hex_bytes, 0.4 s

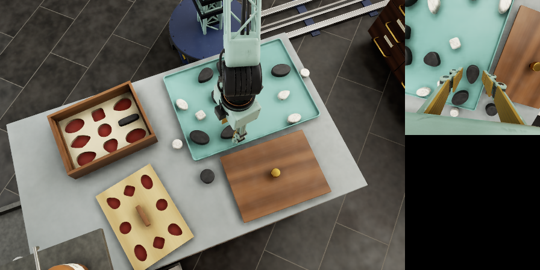R 79 1031 384, 0 100 0, 48 0 -88, 64. Camera 1083, -2 94 33, 100 2 0

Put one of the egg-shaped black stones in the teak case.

7FC80786F800800800A27
